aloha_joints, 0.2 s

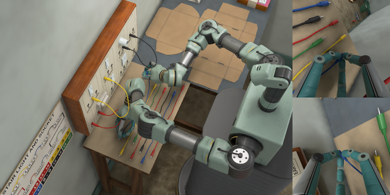R joints 72 32 -100 110 57 -115 0, 588 -194 62, 72 -30 -63, -28 71 -65, 8, tips 0 -13 146, 11 4 144, -10 4 143. L joints 82 -1 -117 57 123 -130 19, 561 158 38, -1 72 -69, -1 69 72, 7, tips 0 13 146, 11 -3 144, -10 -3 143. Torso joints 365. Base. Camera 155 766 1660, 20 -45 -87, -91 -41 0
[1.436, -0.015, -2.043, 0.994, 2.144, -2.275, 0.327, 0.05, 0.000, 0.013, 0.146, 0.011, -0.003, 0.144, -0.010, -0.003, 0.143, 1.256, 0.557, -1.740, 1.925, 1.002, -2.004, -0.004, 0.05, 0.000, -0.013, 0.146, 0.011, 0.004, 0.144, -0.010, 0.004, 0.143, 0.365, 0.000, 0.000, 0.000]

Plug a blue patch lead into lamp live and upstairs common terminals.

[1.487, -0.005, -2.054, 1.039, 2.209, -2.308, 0.357, 0.00, 0.000, 0.014, 0.146, 0.002, -0.002, 0.140, -0.001, -0.002, 0.139, 1.256, 0.557, -1.740, 1.925, 1.003, -2.004, -0.004, 0.00, 0.000, -0.013, 0.146, 0.001, 0.002, 0.139, -0.001, 0.003, 0.139, 0.365, 0.000, 0.000, 0.000]
